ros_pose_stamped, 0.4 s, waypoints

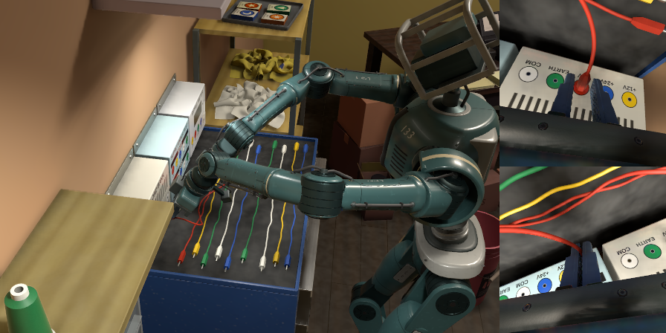R 652 74 63, 57 18 -80, 0 98 22, 2. L 679 211 91, 58 -4 -82, 0 100 -5, 23. Base. Camera 319 1377 1082, 11 -81 -57, -99 -15 3
right_pose: {position: {x: 0.6517, y: 0.0739, z: 0.0627}, orientation: {x: 0.034, y: 0.949, z: 0.103, w: 0.296}}
right_gripper: {position: 0.0024}
left_pose: {position: {x: 0.6787, y: 0.2108, z: 0.0905}, orientation: {x: -0.008, y: 0.953, z: -0.026, w: 0.303}}
left_gripper: {position: 0.0226}
base: {forward: 0.0000, left: 0.0000, turn_left: 0.000}

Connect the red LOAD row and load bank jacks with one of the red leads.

right_pose: {position: {x: 0.6671, y: 0.0684, z: 0.0654}, orientation: {x: 0.035, y: 0.944, z: 0.101, w: 0.311}}
right_gripper: {position: 0.0001}
left_pose: {position: {x: 0.6793, y: 0.2112, z: 0.0896}, orientation: {x: -0.007, y: 0.953, z: -0.026, w: 0.302}}
base: {forward: 0.0005, left: 0.0000, turn_left: 0.000}
